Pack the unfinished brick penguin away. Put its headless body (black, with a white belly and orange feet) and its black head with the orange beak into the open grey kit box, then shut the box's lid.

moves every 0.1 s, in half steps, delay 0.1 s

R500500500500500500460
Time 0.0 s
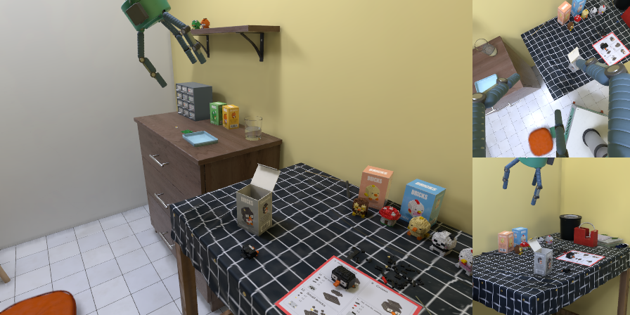C522 R469519448551586511567469432128e374377358

R502506493496498501460
R508518481490494500460
R515538461477488500500
R522556440464480500460
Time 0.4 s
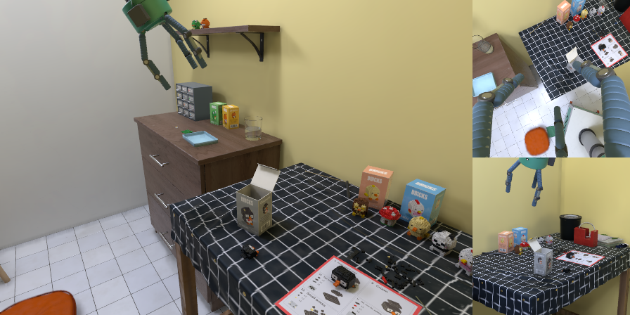C522 R470522446550586508569466436104e375377359

R525570425457474503463
R529576417454472505500
R531578413458472507500
R531578416466468511500
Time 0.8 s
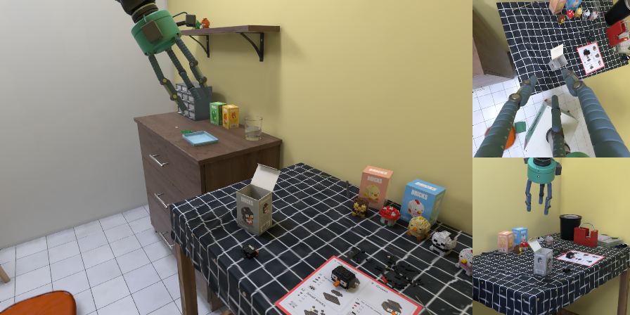C522 R476536430548587491579453462053e383381366

R525564428477472510500
R515544451491478507500
R508528468496484505500
R508524471499486506500
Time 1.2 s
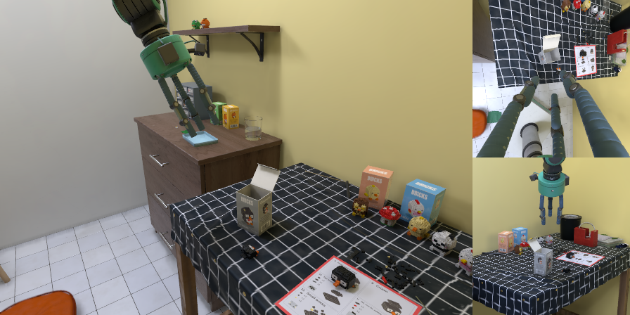C522 R480548418544589488588454484054e391384368

R511526471499486506500
R510526474501486504500
R514530469501484504500
R513536462501480504500
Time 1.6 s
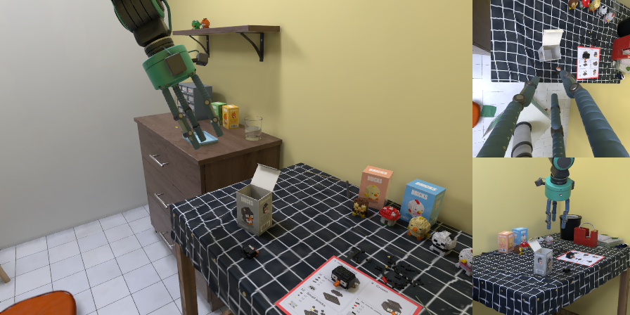C522 R482554412542591492590458493054e395383367

R515542458499478506500
R516542455501478504500
R517546454501476504500
R518546451502474503500e551514484
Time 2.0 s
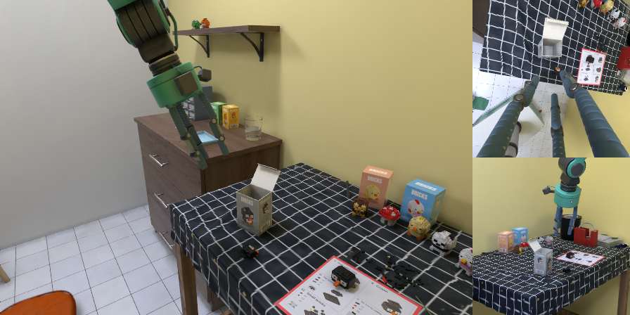C522 R486563403539592499592461507054e405383368

R519546453502472503500e550520479
R519544460503476500500
R513536465502480499500
R511528471502482499500
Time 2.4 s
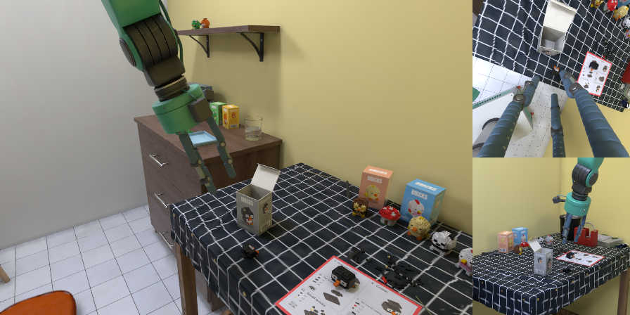C522 R490572394537593507590463523054e414387363

R514532472502482499500
R514534472502482499500
R510530474503482498500
R514532479503482498500
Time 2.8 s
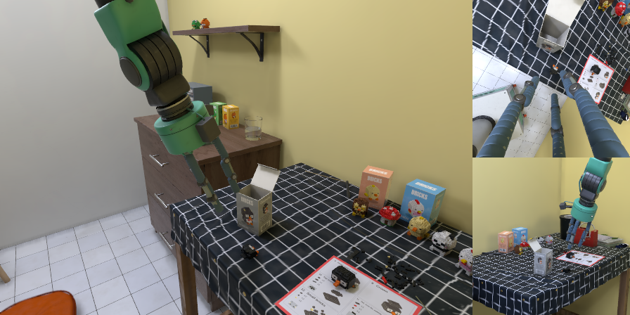C522 R492579389536592513586462534054e414395357

R511532479503482498500
R513534480500484497500
R514534482502484496500
R512532483502484496500
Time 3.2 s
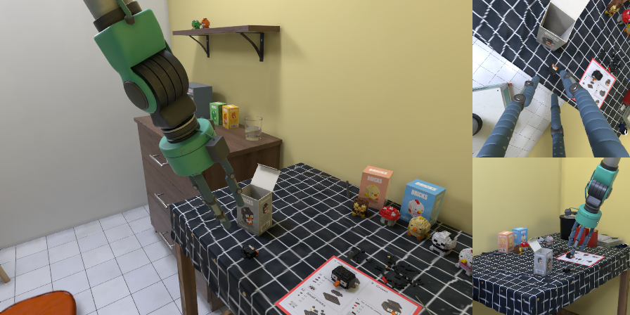C522 R495586384535592519581460544054e409406350

R512530486502484496500
R509522493502488496500
R503512498502494499500
hold
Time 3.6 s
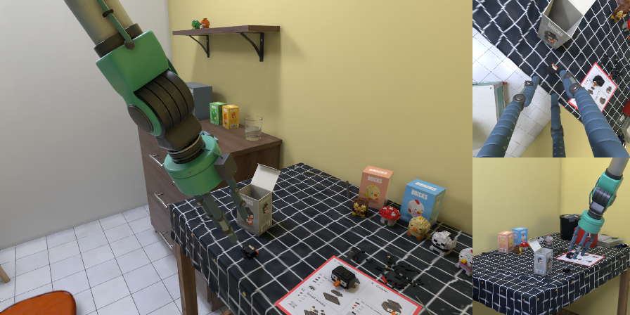C522 R497592382535591524575458551054e405417345

R501500502
R500500500
hold
hold
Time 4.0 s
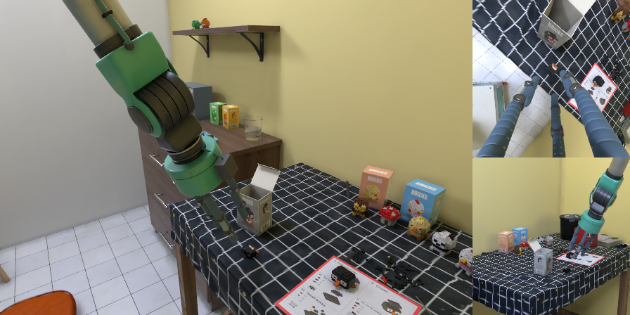C522 R497592382535591524575458551054e405417345

hold
R506510505
R517522512
R532540521
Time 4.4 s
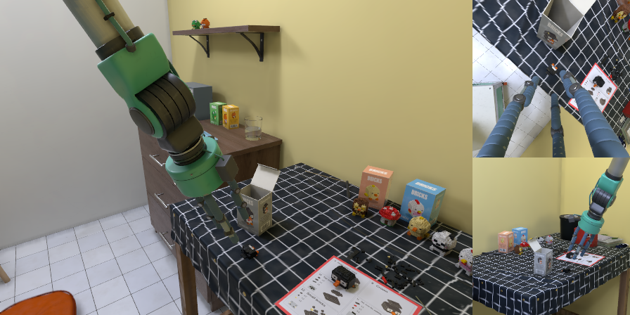C522 R498593383535591524575458551054e405418345

R541550527
R542558528
R537556525
R526548518
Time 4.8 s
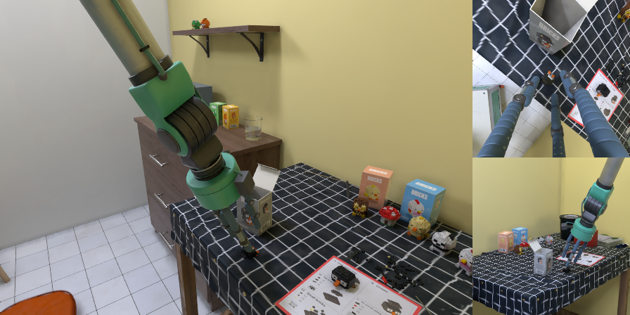C522 R506604388534591524575458551054e414427349

R517538512
R511526507
R506514505
R504504502
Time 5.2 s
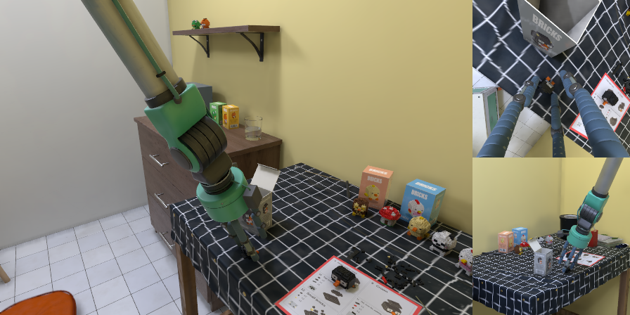C522 R509611390534591524575458551054e419435351

hold
hold
R500498500500500500477
hold
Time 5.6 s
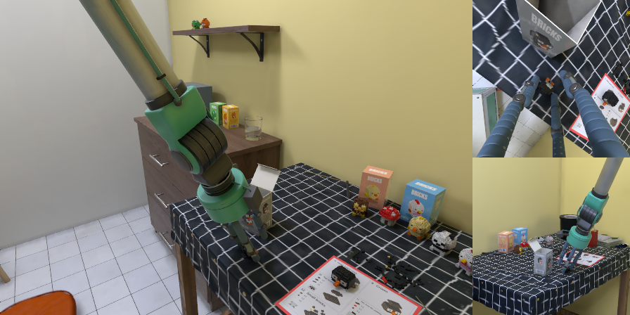C522 R509611391535591524575458551054e419436351

hold
hold
hold
hold
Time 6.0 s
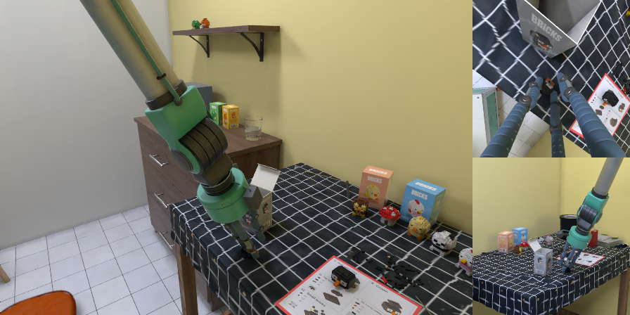C522 R509611391535591524575458551038e419436351

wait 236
R500490500
R500478500500502500500
R502460499498514501500
R502454499498528504500
R501458502498538507500
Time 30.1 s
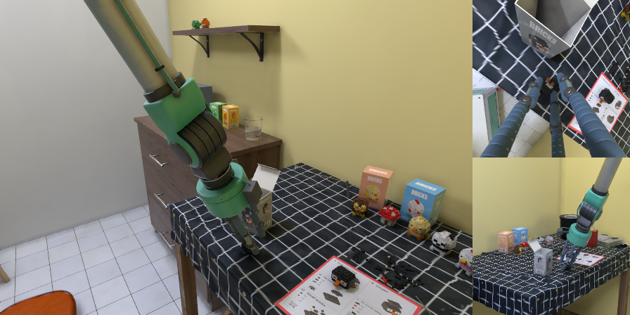C522 R509607390536591522577458548038e419432352

R498468501498542507500
R500474500499546506500
R500470500498552504500
R500466503497560502500
